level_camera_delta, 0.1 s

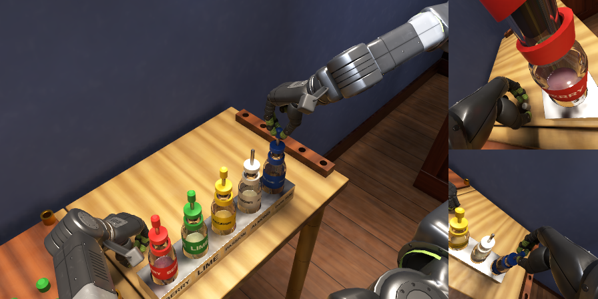R 119 550 639, -6 100 3, -73 -6 68, 4, tips 15 37 124, 24 56 125, 6 57 124, -10 43 56, -22 42 51. L -190 756 473, 0 100 0, -39 0 -92, 27, tips 15 -26 124, 23 -67 125, 6 -68 125, -10 -40 66, -21 -39 59. Base. Camera 775, 0 69 73, 100 0 0

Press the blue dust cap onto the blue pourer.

R500500500500500500496t503515495i498492497m500492496r500500500l501500500 L500500500500500500499t500500500i500500500m500500500r500500500l500500500 B500500500
